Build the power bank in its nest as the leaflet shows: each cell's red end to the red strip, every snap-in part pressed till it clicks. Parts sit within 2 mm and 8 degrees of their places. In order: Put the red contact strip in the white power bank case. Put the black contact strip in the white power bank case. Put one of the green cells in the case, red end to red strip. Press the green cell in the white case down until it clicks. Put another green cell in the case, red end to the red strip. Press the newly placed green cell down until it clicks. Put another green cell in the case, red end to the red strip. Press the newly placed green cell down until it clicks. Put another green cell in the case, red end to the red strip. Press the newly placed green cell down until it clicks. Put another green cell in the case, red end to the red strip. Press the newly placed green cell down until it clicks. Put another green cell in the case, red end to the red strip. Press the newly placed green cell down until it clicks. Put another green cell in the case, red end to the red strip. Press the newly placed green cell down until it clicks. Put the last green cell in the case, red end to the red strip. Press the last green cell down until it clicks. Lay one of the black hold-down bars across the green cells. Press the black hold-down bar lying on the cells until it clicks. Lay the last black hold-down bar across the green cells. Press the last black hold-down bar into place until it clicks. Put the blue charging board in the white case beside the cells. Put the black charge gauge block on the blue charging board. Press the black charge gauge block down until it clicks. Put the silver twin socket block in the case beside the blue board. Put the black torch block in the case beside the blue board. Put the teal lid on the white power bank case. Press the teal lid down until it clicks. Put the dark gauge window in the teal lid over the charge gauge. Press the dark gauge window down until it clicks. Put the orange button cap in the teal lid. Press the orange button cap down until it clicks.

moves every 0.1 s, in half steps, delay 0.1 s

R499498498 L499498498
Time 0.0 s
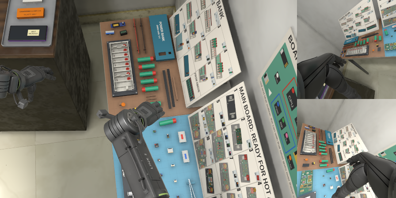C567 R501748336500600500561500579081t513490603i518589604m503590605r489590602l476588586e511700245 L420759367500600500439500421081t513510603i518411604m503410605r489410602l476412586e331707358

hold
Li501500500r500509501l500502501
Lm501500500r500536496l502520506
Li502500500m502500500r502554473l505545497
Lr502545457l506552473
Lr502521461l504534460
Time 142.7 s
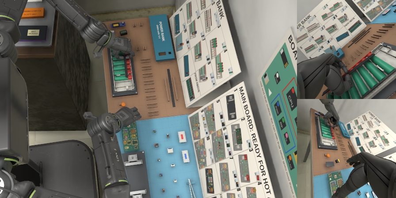C567 R484801354500600500565500576081t513490603i518589604m503590605r490590602l476588586e482744262 L483814426508600494401507491000t515470590i516453591m505462554r492465548l482466544e399738462

L499506498
hold
hold
hold
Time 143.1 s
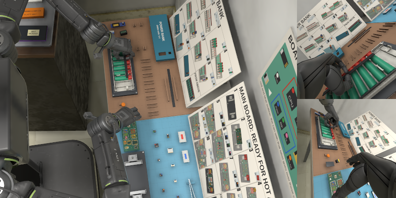C567 R484801354500600500565500576081t513490603i518589604m503590605r490590602l476588586e482744262 L483815426508600494401507490000t515470590i516453591m505462554r492465548l482466544e399738462

hold
hold
L499498498
hold
L499500498
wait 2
L499500498
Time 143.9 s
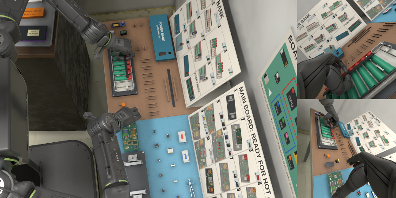C567 R484801354500600500565500576081t513490603i518589604m503590605r490590602l476588586e482744262 L483815426508600494401507490000t515470590i516453591m505462554r492465548l482466544e399738462

hold
hold
hold
Lt500499500i500503499
Lt500499500i500501500
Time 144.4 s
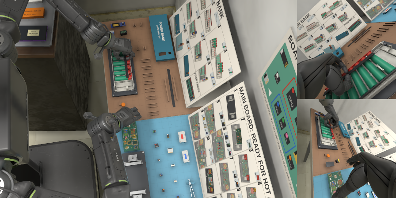C567 R484801354500600500565500576081t513490603i518589604m503590605r490590602l476588586e482744262 L483815426508600494401507490000t515470590i516453592m505462554r492465548l482466544e400738462

Lt500501500i500499500
Lt500502500i500498500
Lt500503500i500497500
Lt500503500i500496500
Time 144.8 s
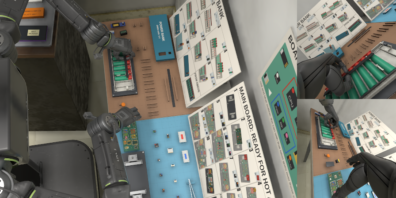C567 R484801354500600500565500576081t513490603i518589604m503590605r490590602l476588586e482744262 L483815426508600494401507490002t515472590i516452592m505462554r492465548l482466544e400738462

Lt500503500i500495500m500501502r500500502l500500501
Li499496499m500501505l500501503
Li499498500m500500505r500501505
Lt499500500m500500505l501502503
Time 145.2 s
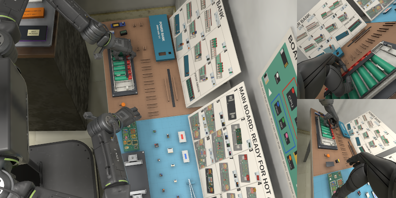C567 R484801354500600500565500576081t513490603i518589604m503590605r490590602l476588586e482744262 L483815426508600494401507490007t515475590i515447591m505463557r492465550l482466546e400738462

Lm500500504r500500503l501501502
Lr500500502l501501502
hold
Lr500500502l500500501
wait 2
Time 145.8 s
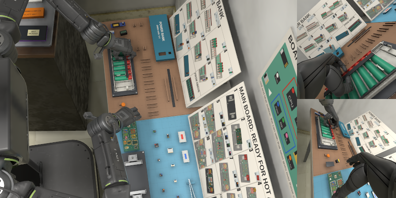C567 R484801354500600500565500576081t513490603i518589604m503590605r490590602l476588586e482744262 L483815426508600494401507490007t514475590i515446592m505463562r492466555l482468549e400738462

L497490499l500499501
L498484496503500501500
L497484495508500507500e513490500
L497488490511500515500e528488498
L497494490511500515500
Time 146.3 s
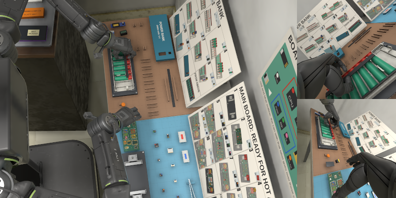C567 R484801354500600500565500576081t513490603i518589604m503590605r490590602l476588586e482744262 L483814426507600495401506490007t514475590i515446592m505463562r492466555l482467550e400738462

hold
L497498495504500505500
L496498497
hold
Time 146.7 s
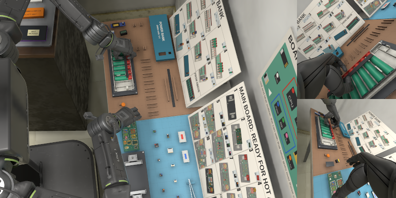C567 R484801354500600500565500576081t513490603i518589604m503590605r490590602l476588586e482744262 L483813425500600500400500491007t514475590i515446592m505463562r492466555l482467550e403736462

Lt500498501i500503500
Lt500496501i500505500
Lt500496500i500505500
Li501505500
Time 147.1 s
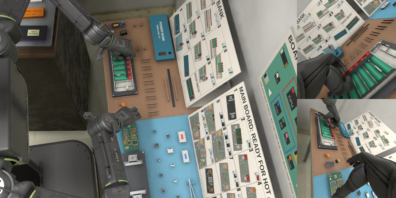C567 R484801354500600500565500576081t513490603i518589604m503590605r490590602l476588586e482744262 L483813425500600500400500491004t514472591i515449592m505463562r492466555l482467550e403736462

Lt500498500i501505500
Lt500498500i501505500
Lt500497500i500505499
Lt500496500
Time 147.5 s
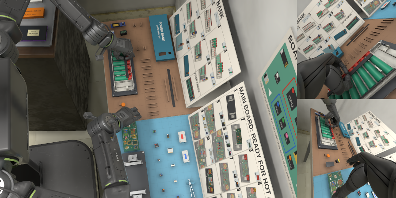C567 R484801354500600500565500576081t513490603i518589604m503590605r490590602l476588586e482744262 L483813425500600500400500491000t514470591i516455592m505463562r492466555l482467550e403736462

Lt500496500
L499504498t500496500i500501500
L499512498t500500499
L499518498t501498498i501503498m500500499r500500499l500500499
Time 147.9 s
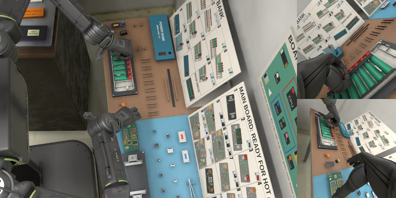C567 R484801354500600500565500576081t513490603i518589604m503590605r490590602l476588586e482744262 L483813425500600500400500491000t514466591i516457592m505463562r492466555l482467550e403736462

L499520498i501504498m500500498r500500497l500500498
L499520498m500500497
L496524497t501495498i501505498l500500498
L496524497t501493498i501506498m500500497r500500498l500500498
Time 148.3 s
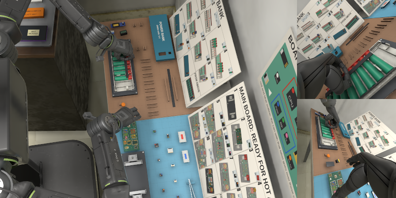C567 R483801354500600501565499576081t513490603i518589604m503590605r490590602l476588586e482744262 L483815425501600500400501491000t514467589i517458590m505463560r492466553l482467548e404737462

L496522497t501493498r500500498
Lm500500497r500500498l501499498
Lr500500498l501499498
Lm500500497r500500498
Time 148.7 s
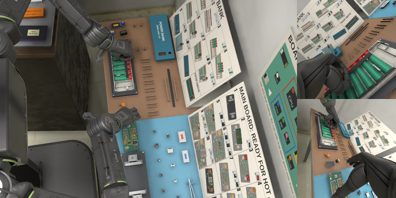C567 R483801354500600501565499576081t513490603i518589604m503590605r490590602l476588586e482744262 L483815425501600500400501491000t514467588i517459589m505463556r492466550l483466546e404737462

Lr499500498l500500498
L498518501m500500498r499499498
L498500501m500499498
L500480500l500499499
L513464496r500499499
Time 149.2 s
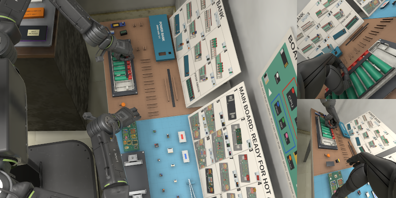C567 R484801354500600501565499576081t513490603i518589604m503590605r490590602l476588586e482744262 L483815425501600500400501491000t514467589i517459590m506463553r491465548l482466544e404737462

L533454491
L566462480501498502500t501497498i500501498m500500502r500500501l500500501
L599478470t501505500i499492500m500500504r500502503l501502503e608482475
L629490463499498503500t500510502i498486501m500502507r500501504l500501504
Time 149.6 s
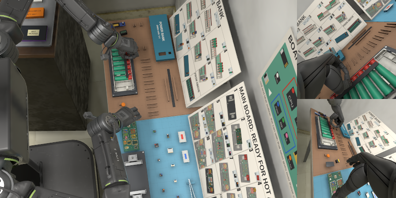C567 R484801354500600500565500576081t513490603i518589604m503590605r490590602l476588586e482744262 L489810424500600500400500490000t514467590i516458591m506462554r491465548l482465544e407736461

L643494460499498503500t500510501m500501507r500501504l500501505
L647494459501498502500
L640496460501496502500i500497500m500499503l501501503
L620504463r500500502l500500501
